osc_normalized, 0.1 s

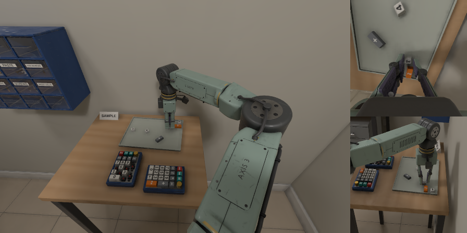R 786 -34 37, 0 0 -100, 100 0 0, 21. Base. Camera 241 -8 510, 78 -7 -62, -10 -100 0

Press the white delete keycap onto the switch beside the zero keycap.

[0.001, -0.001, -0.006, 0.000, 0.000, 0.000, 0.65, 0.000, 0.000, 0.000]
